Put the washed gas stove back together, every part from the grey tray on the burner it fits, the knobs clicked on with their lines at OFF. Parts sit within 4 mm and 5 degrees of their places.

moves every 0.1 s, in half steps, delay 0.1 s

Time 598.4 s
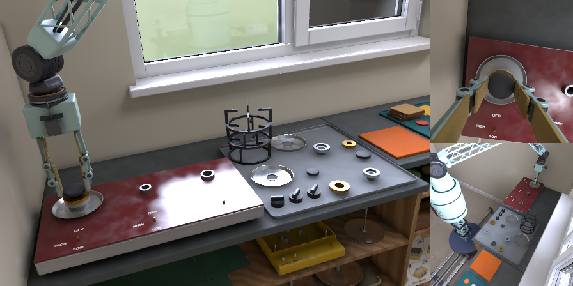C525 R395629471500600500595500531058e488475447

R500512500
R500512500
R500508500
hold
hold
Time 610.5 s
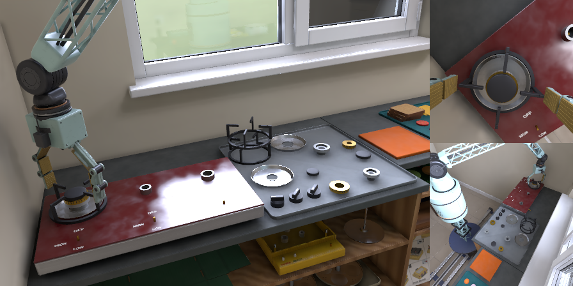C525 R395634471499600500589501454176e487478447

R559442521
R591462531
R610488535
R613500536499500496476
R613510536
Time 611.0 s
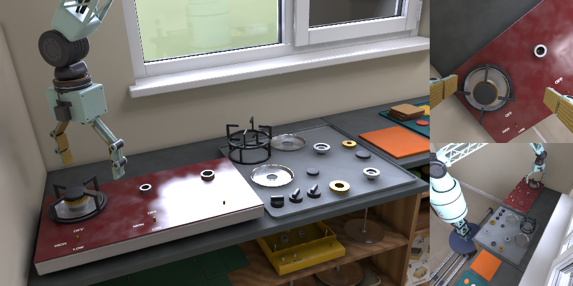C525 R412622476498600501589502455176e495455451

R613512539
R614516537
R614514537
R614516537
R613514536
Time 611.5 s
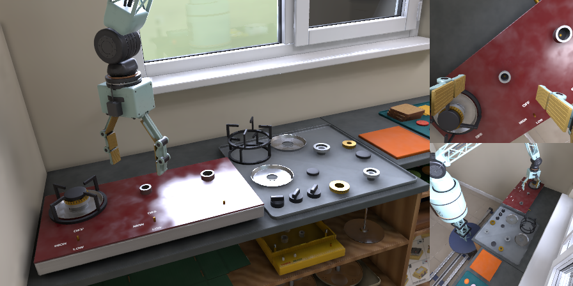C525 R441625486498600501589502454152e504443461

R613516536
R612516537
R613516539
R614516537
R613514536
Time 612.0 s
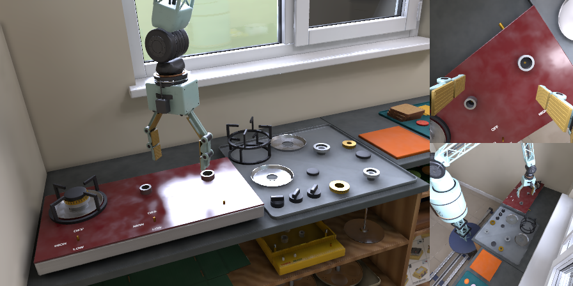C525 R470628495498600500589502454152e514436473

R613514536
R612514537
R612516537
R612516537
R612518534
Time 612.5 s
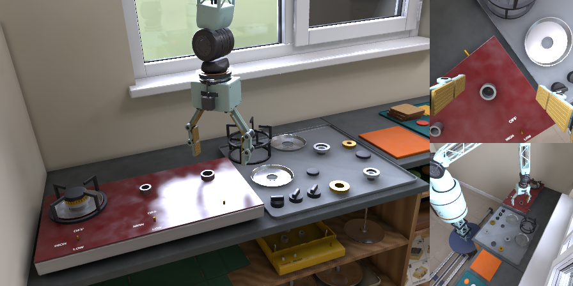C525 R499632505498600500589502455152e524433488

R612520534
R610524535
R603536533
R591546531
R560550522
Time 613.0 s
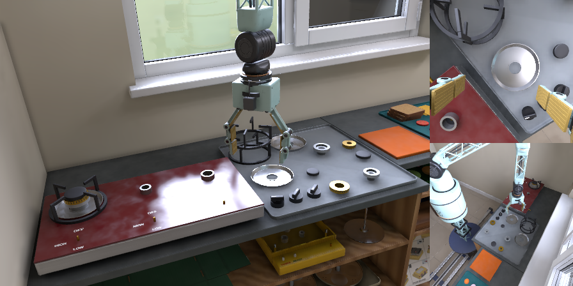C525 R528638514499600501589501454152e537436505

R533546517
R512528508
hold
hold
R499500498
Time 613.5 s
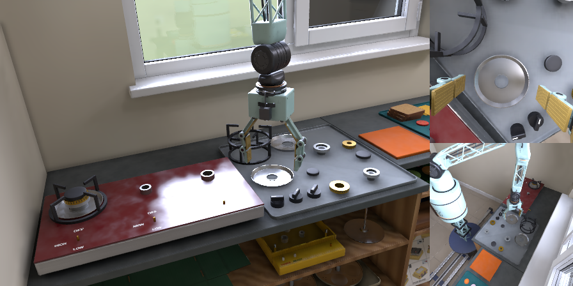C525 R537647517500600500589500454152e540444514

R500506500
R500524500
R500544500
R500552500
R500542500500500500478
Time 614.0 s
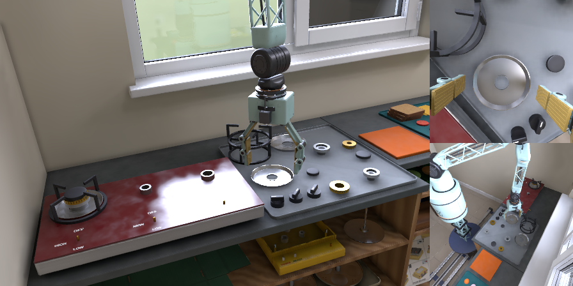C525 R536651517500600500589500454152e538449515

R500526500
R500514500
hold
hold
hold
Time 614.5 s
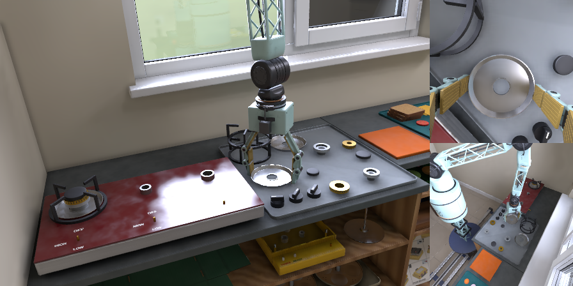C525 R537658517500600500589500454137e536455517

hold
R500502500500500500493
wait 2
R500476500
R497450500
R487422497
R471416490
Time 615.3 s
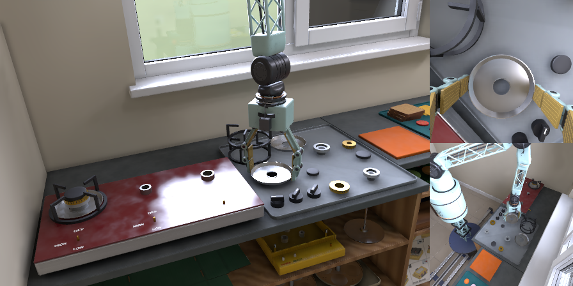C525 R536651517500600500589500454137e538446514

R441428479499494498500
R413446471500488500500
R392466468500478500500
R387476464500472500500
R384482464500468500500
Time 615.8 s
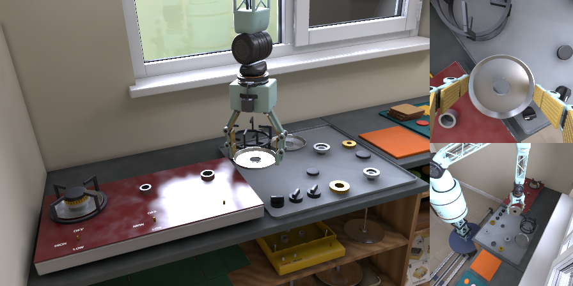C525 R520637511500600500592500462137e533436500

R386486463500468503500
R384488461500466503500
R386488460498466504500
R387490461498466504500
R388490463498468504500
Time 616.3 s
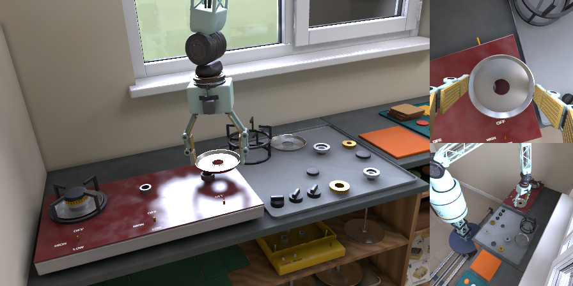C525 R491633502502600501600498490137e519436483

R387490461498468504500
R387492461500468503500
R387494464501468504500
R387498464499470506500
R390512465499478506500
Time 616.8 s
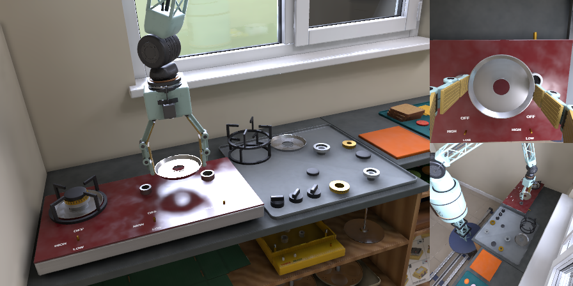C525 R462631492502600500598498520137e509441469

R399526467498486504500
R428538477
R460540489
R486528496
hold
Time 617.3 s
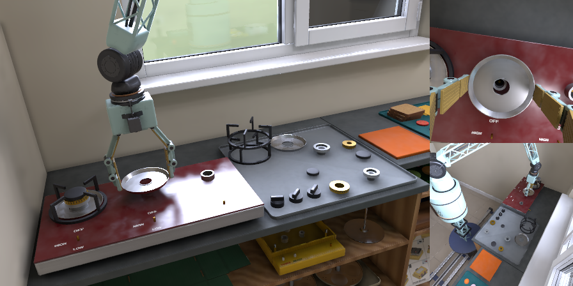C525 R441637485503600500595498531137e500454462

hold
hold
R500504503
R501506502
R501508502
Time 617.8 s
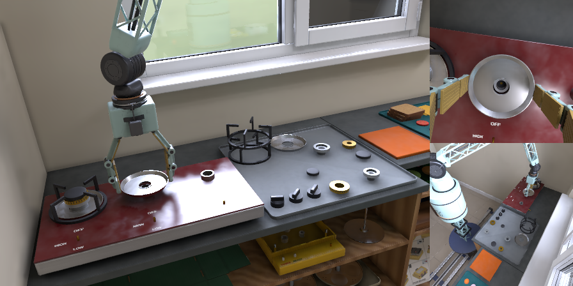C525 R440638485500600500595500531137e500454462

R500510500
R500514500
R500518500
R500518500501500502500
R500516500
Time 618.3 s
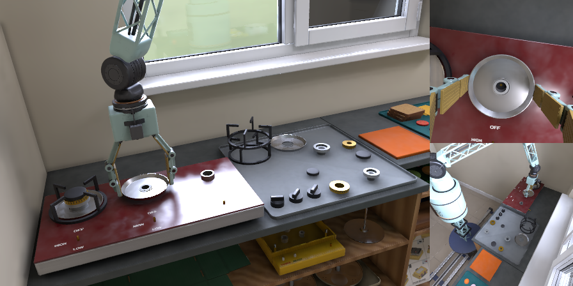C525 R440642485500600500595500531137e499457463

R500510500
R500504500
hold
hold
R500502500500500500513
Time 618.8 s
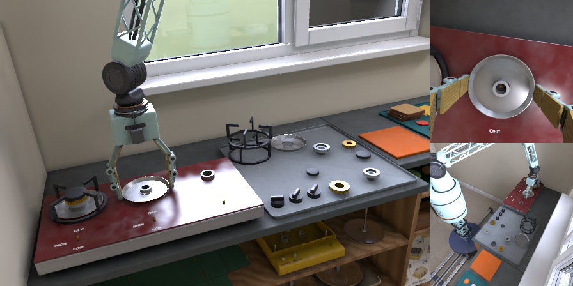C525 R440644485500600500595500531137e498459462

hold
hold
hold
hold
hold
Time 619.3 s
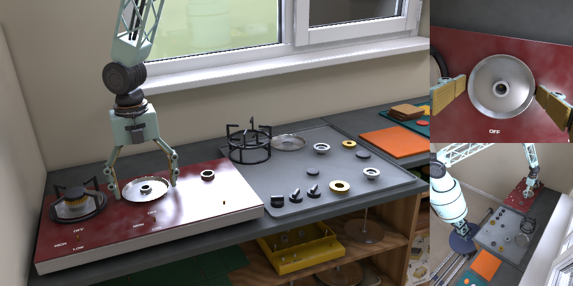C525 R440644485500600500595500531150e498459463

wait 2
R500476500
R506452501
R524432504
R549438506
R579452510
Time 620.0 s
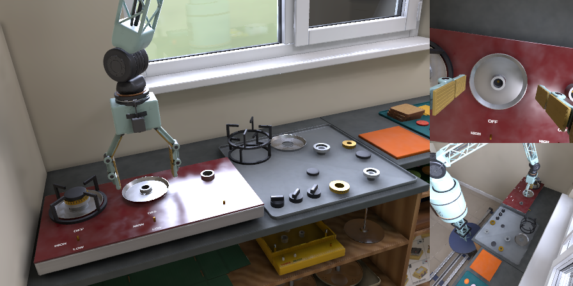C525 R443634486499600501595500531150e501451462

R601470512499500498460
R614486514499500498460
R615496513497500497460
R618500513499500496460
R617504515499500496460
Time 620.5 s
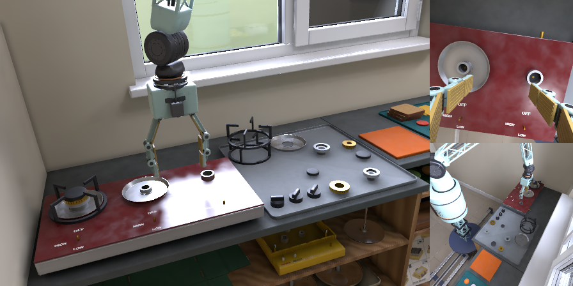C525 R470628489498600500595502531117e511436468

R615506513499500496460
R615506513499500496466
R615506513
R615504513
R614504512
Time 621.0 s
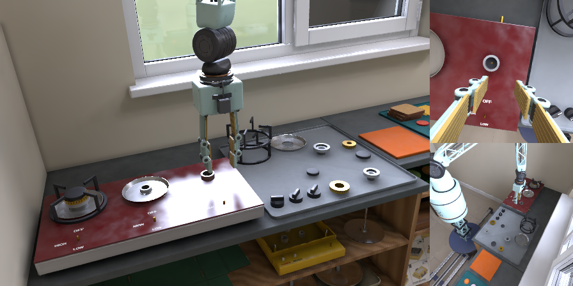C525 R500630493498600501595502531061e521430478

R614504512
R615504513
R615504513
R614506514
R617506515
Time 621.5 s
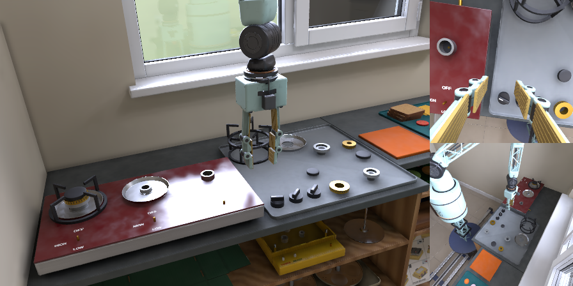C525 R529630496498600500595502531061e532428492

R617506515
R617504515
R617504515
R617504515
R617506515
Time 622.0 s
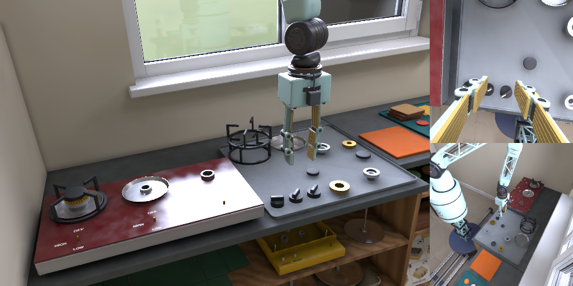C525 R558631499498600500595502531061e547429510

R618506516
R618506516
R617506515
R617510515
R615516516
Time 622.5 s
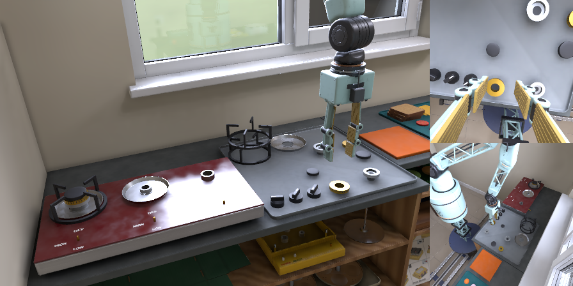C525 R591633503498600500595502531061e577435535

R609528516
R600540513
R570546509
R539544506
R513528503
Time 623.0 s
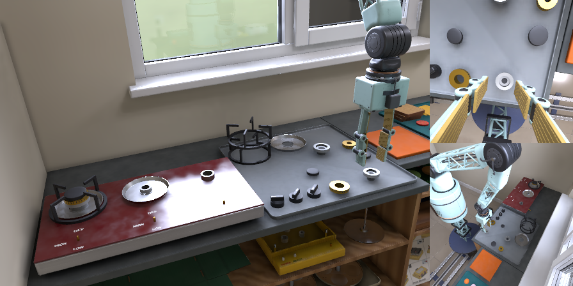C525 R611641506498600499595502531061e600446549

hold
hold
hold
R500520503
R500538503
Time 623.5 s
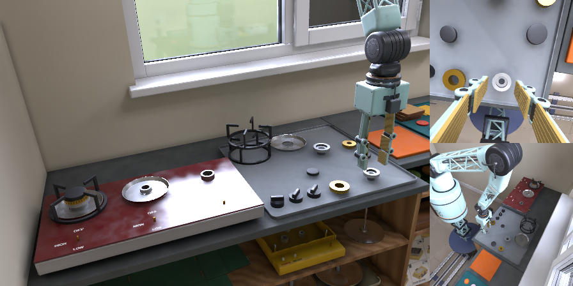C525 R612643506500600500595500531061e600450551

R500544503
R500534500500500500478
R502522499
R501514502
hold
